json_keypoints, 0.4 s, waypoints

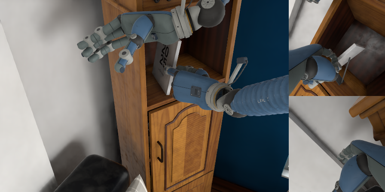R 861 -268 320, 85 38 -36, 39 -92 -7, 154, tips 26 -17 196, 37 167 199, 7 168 200, -22 168 194. L 519 -407 94, -43 -80 -42, -88 48 -2, 0, tips 56 -123 151, 50 -176 193, 9 -65 103, -18 -60 95. Camera 932 431 677, -21 -78 -59, -96 28 -4
{"right": {"points": [759.0, -314.1, 363.5, 827.2, -188.2, 325.8, 894.5, -347.7, 314.0], "thumb": [26.3, -17.3, 196.4], "index": [37.1, 167.0, 198.5], "middle": [7.0, 167.8, 199.6], "ring": [-22.1, 168.4, 193.7]}, "left": {"points": [570.2, -310.5, 144.0, 510.1, -402.0, 93.8, 527.7, -411.6, 94.1], "thumb": [56.2, -123.5, 151.2], "index": [50.0, -176.3, 193.2], "middle": [9.5, -64.6, 103.3], "ring": [-18.4, -60.3, 94.5]}}

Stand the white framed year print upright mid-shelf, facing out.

{"right": {"points": [758.9, -312.3, 364.2, 827.1, -186.4, 326.3, 894.4, -346.0, 314.8]}, "left": {"points": [498.4, -303.3, 144.0, 442.5, -396.9, 93.1, 460.5, -405.6, 93.1], "thumb": [56.0, -123.6, 151.5], "index": [50.1, -174.3, 193.3], "middle": [9.5, -64.8, 103.4], "ring": [-18.4, -60.3, 94.4]}}
